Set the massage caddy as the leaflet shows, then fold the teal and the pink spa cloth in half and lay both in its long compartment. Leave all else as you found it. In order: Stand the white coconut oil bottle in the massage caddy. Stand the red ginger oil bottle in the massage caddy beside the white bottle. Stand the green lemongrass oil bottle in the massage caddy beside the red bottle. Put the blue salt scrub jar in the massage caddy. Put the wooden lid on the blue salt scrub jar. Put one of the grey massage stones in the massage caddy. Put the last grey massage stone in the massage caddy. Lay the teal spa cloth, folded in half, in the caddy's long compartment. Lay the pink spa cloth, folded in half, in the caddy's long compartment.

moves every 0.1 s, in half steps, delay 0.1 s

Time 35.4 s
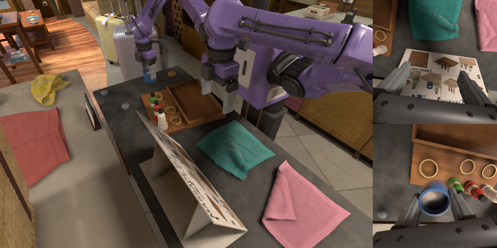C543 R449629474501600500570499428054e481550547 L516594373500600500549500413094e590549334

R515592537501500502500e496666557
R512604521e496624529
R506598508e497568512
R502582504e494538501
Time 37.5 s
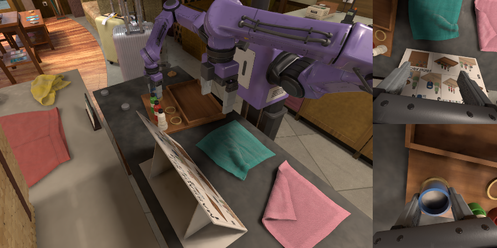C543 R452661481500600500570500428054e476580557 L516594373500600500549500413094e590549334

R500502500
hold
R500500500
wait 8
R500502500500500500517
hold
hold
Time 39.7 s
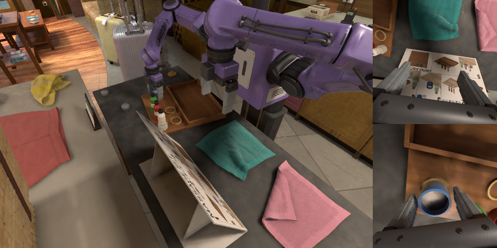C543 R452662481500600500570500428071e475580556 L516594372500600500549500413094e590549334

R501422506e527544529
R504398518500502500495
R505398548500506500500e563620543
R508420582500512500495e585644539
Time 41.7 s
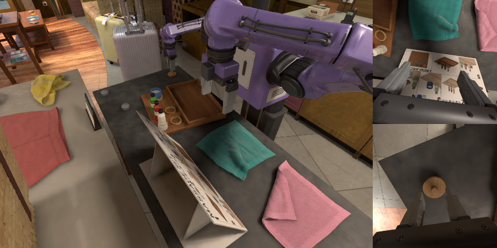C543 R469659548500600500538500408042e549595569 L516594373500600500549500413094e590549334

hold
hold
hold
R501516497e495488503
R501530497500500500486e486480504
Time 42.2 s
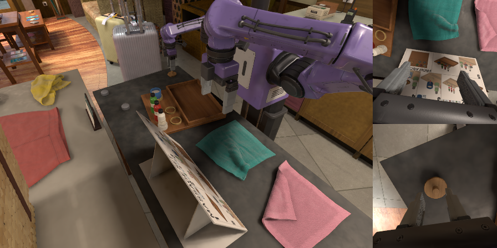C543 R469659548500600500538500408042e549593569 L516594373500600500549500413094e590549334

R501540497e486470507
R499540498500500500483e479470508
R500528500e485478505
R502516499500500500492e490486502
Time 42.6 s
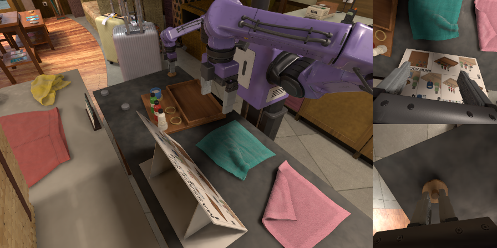C543 R469665548500600500538500408019e547589570 L516594373500600500549500413094e590549334

hold
hold
hold
R501488497500500500496
R498470490
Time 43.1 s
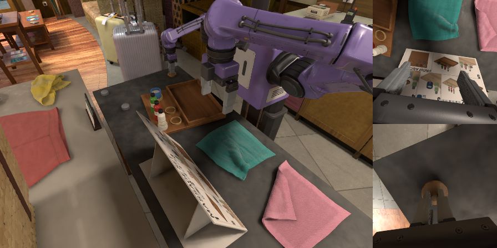C543 R469666548500600500538500408014e546587571 L516594372500600500549500413094e590549334

R492456464
R484448433
R477450400
R471452383
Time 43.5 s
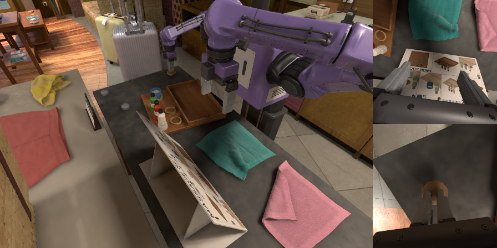C543 R468662545500600500538500407014e545585571 L516594373500600500549500413094e590549334

R469452373
R470452371
R469452369
R471454368
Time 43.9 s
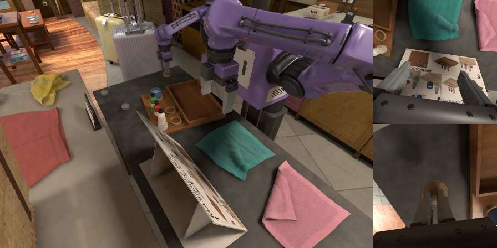C543 R463653525500600501538501407014e529582574 L516594373500600500549500413094e590549334

R469454369
R469454369
R469452369
R470456371
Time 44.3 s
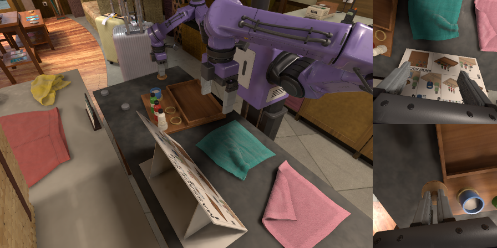C543 R458646505500600501538501408014e506583572 L516594373500600500549500413094e590549334

R472472380
R476492398
R484518430
R492534460498500501500
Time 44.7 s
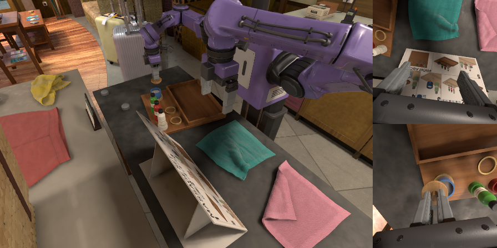C543 R453641486500600501538501408014e484587563 L516594372500600500549500413094e590549334

R497532484
R500520496
hold
hold
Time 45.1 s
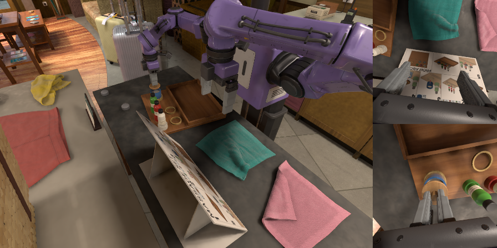C543 R452645481500600500538500407014e479589560 L516594373500600500549500413094e590549334

hold
R500516500
R500530500
R500536500
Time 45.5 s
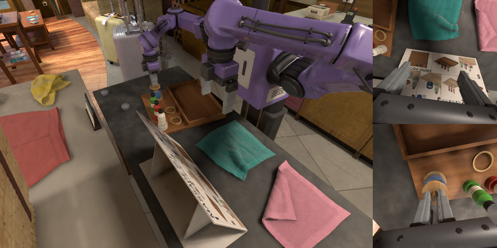C543 R452646481500600500538500407014e479589560 L516594372500600500549500413094e590549334

R500534500
hold
R500512500
hold
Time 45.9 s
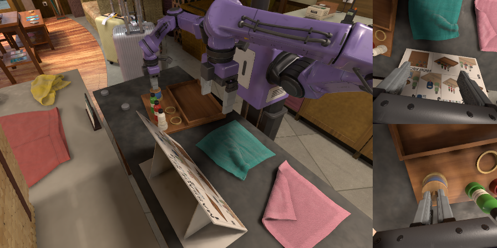C543 R452651481500600500538500407014e479590560 L516594372500600500549500413094e590549334

hold
hold
R500500500
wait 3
R500502500500500500517
hold
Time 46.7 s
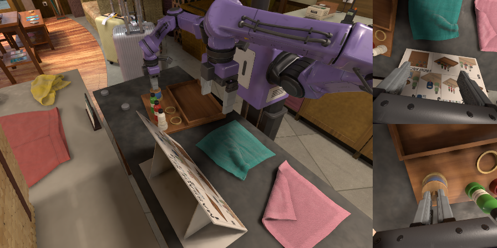C543 R452651481500600500538500407017e479590560 L516594372500600500549500413094e590549334

hold
hold
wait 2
R500482500
R496464497500500500505
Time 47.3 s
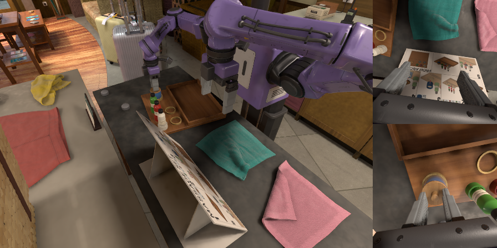C543 R452651481500600500538500407031e479590560 L516594372500600500549500413094e590549334

R478458491
R456468481500500500509
R426498469
R401526459499500498509
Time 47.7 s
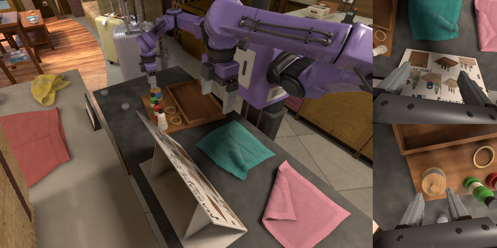C543 R449646480500600500538500408045e477590559 L516594373500600500549500413094e590549334

R385548453
R377558450500500500509e435532423
R376560448e438536416
R379558451499500503504e445536416
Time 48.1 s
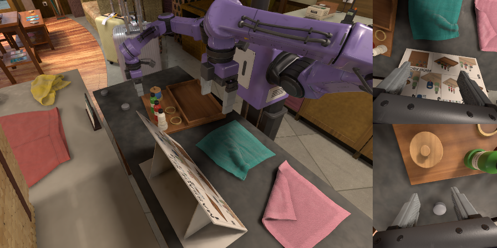C543 R430653472501600500538500407063e468593549 L516594372500600500549500413094e590549334

R398550458e459534428
R421540469
R453524480
R476514491
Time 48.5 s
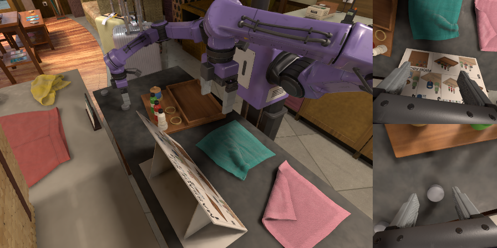C543 R415660466501600500538500408067e460598537 L516594372500600500549500413094e590548334

hold
hold
hold
hold
R499516498
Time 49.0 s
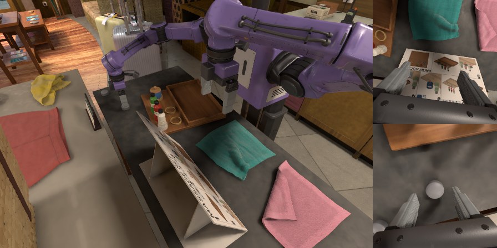C543 R413661465500600500538500408067e459599535 L516594372500600500549500413094e590548334

R500532500500500500488
R500544500
R500542500500500500482
R500530500
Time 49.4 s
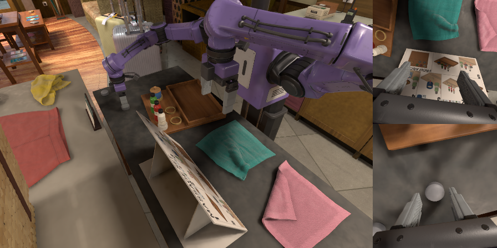C543 R413665465500600500538500407055e459600535 L516594372500600500549500413094e590548334

R500518500500500500491
hold
hold
hold
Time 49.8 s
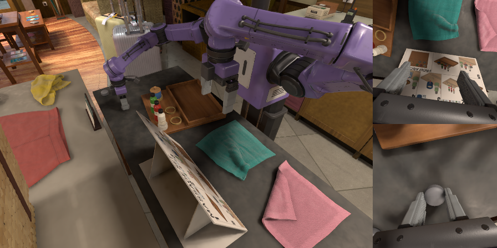C543 R413668465500600500538500408039e459601534 L516594372500600500549500413094e590548334

R500484500
R500462500500496500500
R500426500500494500500e498478505
R502400499500492500500e499472507
R510382498500492500500e500468509
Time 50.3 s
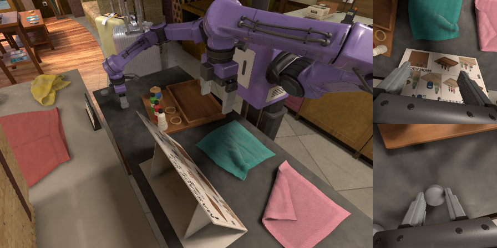C543 R413664465500600500539500408039e459600535 L515594372500600500549500413094e590548334

R521380497500490500500e499464507
R540384492502488499500e500460509
R565392487502488499500e504464514
R595410481502486499500
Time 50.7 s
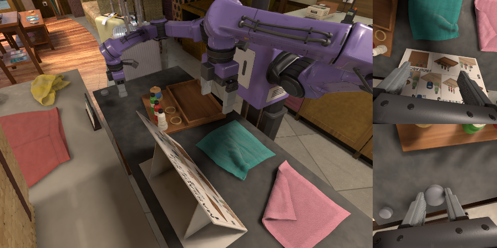C543 R415646464500600499544500410039e459594536 L516594372500600500549500413094e590549334

R618426477500488500500
R634444474500488500500
R642454473500488500500
R646460473501488497500e501482502
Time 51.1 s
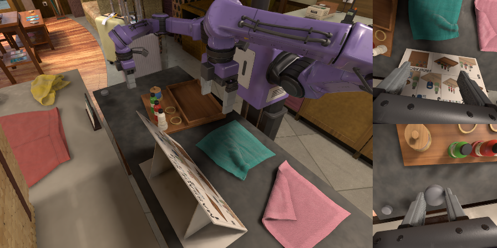C543 R431633461499600500550500413039e460589539 L516594372500600500549500413094e590548334

R648466472501488497500
R648476472501486497500
R644494472501486497500
R622526478
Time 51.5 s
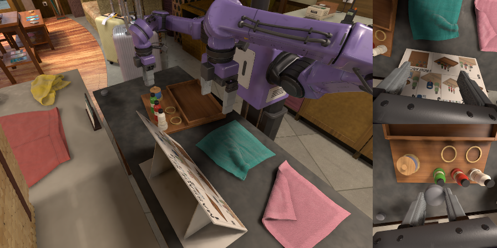C543 R454627456499600500556500417039e460586539 L516594372500600500549500413094e590549334

R596560483501494497500e487522477
R561590489e494542487 Le499502498
R533606495e498554496
R514614498
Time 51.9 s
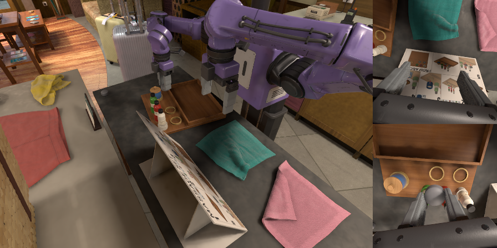C543 R469632453500600500559500419039e458588535 L516594372500600500549500413094e590549334

R506614499
R504600500
R503582501
R501552502
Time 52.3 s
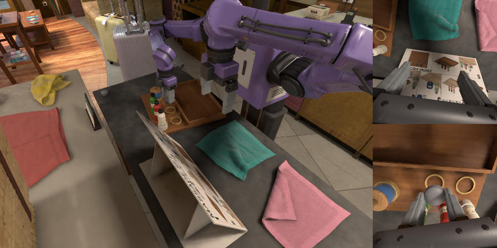C543 R472650453501600501559500420039e459596535 L516594373500600500549500413094e590549334

R500528500
hold
R500502500
hold
